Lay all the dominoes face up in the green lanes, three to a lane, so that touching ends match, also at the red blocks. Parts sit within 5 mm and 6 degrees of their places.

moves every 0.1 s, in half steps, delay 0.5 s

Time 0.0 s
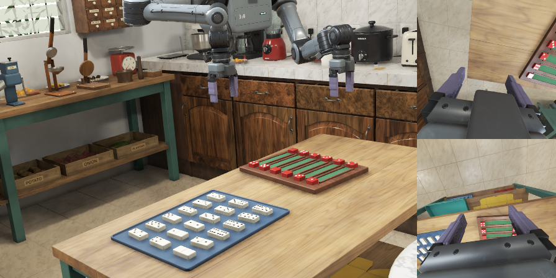C515 R502594731500600500571500570094e432511739 L613602751500600500429500429094e593570836

hold
B499498501
B498494505
B495488509
B492481514
B490474518
B489469522
B487464526
B484458530
B482453534
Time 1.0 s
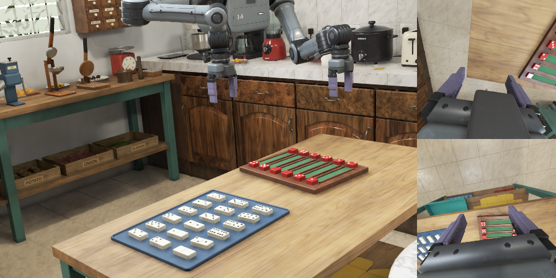C515 R501594729500600500570500571094e431510737 L611602751500600500431500428094e591570836

B482449537
B481446540
B479442542
B478439544
B477437546
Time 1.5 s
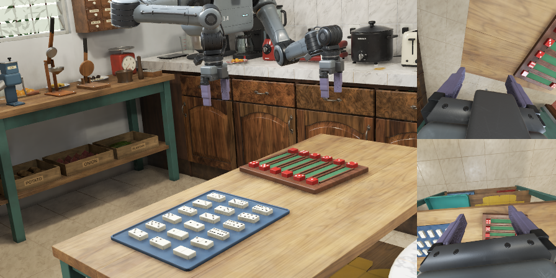C515 R494594719500600500563500578094e425510720 L601602751500600500438500421094e574570834

B477435547
B477434547
B477433548
B476433548
B476434548
